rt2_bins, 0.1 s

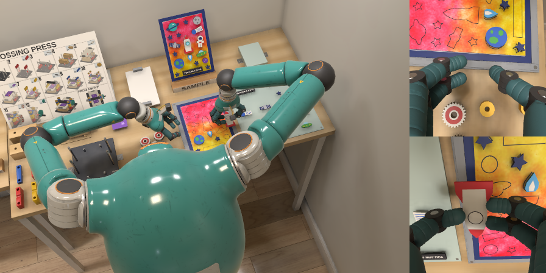R 372 -284 49, 1 0 -100, -1 100 0, 21, tips 0 -22 130, 12 16 130, -12 16 131. L 372 -88 75, 1 -58 -81, -100 -1 0, 26, tips 0 22 145, 12 -21 146, -12 -21 147. Base. Camera -483 -23 1381, 52 -10 -85, -26 -96 -4

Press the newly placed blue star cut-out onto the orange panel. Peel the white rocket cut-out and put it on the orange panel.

0 137 141 125 128 128 128 243 128 128 128 128 128 128 128 128 128 129 129 128 128 128 128 202 128 128 128 128 128 128 128 128 128 128 128 128
